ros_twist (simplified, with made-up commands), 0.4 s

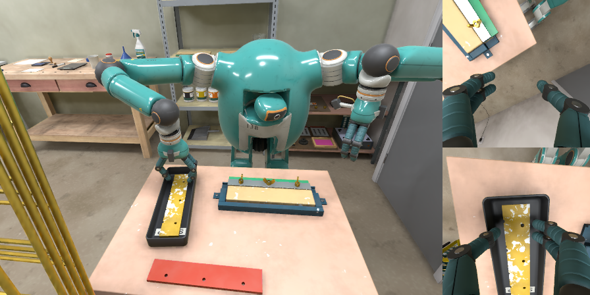R 393 -283 38, -9 -1 -100, -10 100 0, 52, tips 0 -35 145, 12 35 146, -12 34 147. L 382 232 152, 0 1 -100, -82 58 1, 70, tips 0 44 145, 12 -43 147, -12 -43 146. Base. Camera 980 -70 525, -84 -10 -53, -10 99 -4

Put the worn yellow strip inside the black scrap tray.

right_twist: {linear: {x: 0.000, y: 0.000, z: 0.012}, angular: {x: 0.00, y: 0.00, z: 0.00}}
right_gripper: {position: 0.053}
right_thumb: {thumb_x: 0.000, thumb_y: 0.000, thumb_z: 0.000}
right_index: {index_x: 0.000, index_y: 0.000, index_z: 0.000}
right_middle: {middle_x: 0.000, middle_y: 0.000, middle_z: 0.000}
left_twist: {linear: {x: 0.000, y: 0.000, z: 0.000}, angular: {x: 0.00, y: 0.00, z: 0.00}}
left_gripper: {position: 0.070}
left_thumb: {thumb_x: 0.000, thumb_y: 0.000, thumb_z: 0.000}
left_index: {index_x: 0.000, index_y: 0.000, index_z: 0.000}
left_middle: {middle_x: 0.000, middle_y: 0.000, middle_z: 0.000}
cmd_vel: {linear: {x: 0.000, y: 0.000}, angular: {z: 0.000}}
